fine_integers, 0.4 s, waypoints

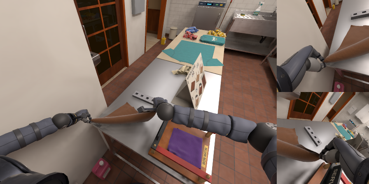R 544 18 143, 17 3 -99, 97 19 17, 0, tips 14 41 125, 17 51 126, 6 45 62, -10 43 56, -22 42 51. L 426 418 44, 8 -22 -97, -94 -35 0, 0, tips 15 -41 125, 16 -54 126, 6 -45 63, -10 -43 56, -22 -42 51. Base. Head 14 45. Camera 129 20 695, 69 17 -71, 24 -97 0
54384,1798,14255,19210,23391,1984,0,1440,4133,12521,1669,5143,12563,632,4494,6244,-1042,4340,5567,-2197,4197,5080,42604,41797,4359,24613,-17000,2879,0,1505,-4101,12457,1623,-5398,12587,646,-4498,6275,-1006,-4345,5567,-2185,-4182,5070,0,0,0,2438,7839

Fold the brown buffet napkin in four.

53490,2043,13821,19311,23271,1991,0,1560,5535,12050,1856,3825,12082,632,4495,6283,-1063,4372,5540,-2132,4124,5107,41949,41780,3400,24570,-16983,2961,8,1629,-5317,12016,1829,-4252,12148,645,-4479,6289,-1036,-4299,5571,-2119,-4101,5151,-1,0,-4,2429,7839
